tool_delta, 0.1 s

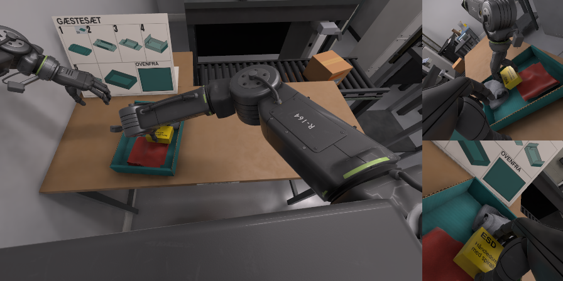R -191 538 341, 0 100 -7, 7 7 99, 55, tips 12 7 104, 17 75 106, 3 74 105, -10 74 102, -23 73 92. L -366 418 378, 0 100 0, -99 0 -11, 60, tips 13 -3 104, 18 -76 105, 3 -76 105, -11 -75 103, -23 -74 92. Base. Head -7 60. Camera 1395, 0 87 50, 100 0 0

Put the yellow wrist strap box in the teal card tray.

R499505508500500500485t499516498i500495500m500491499r500496500l500501500 L500500500500500500499t500500500i500500500m500500500r500500500l499497499 B500500500
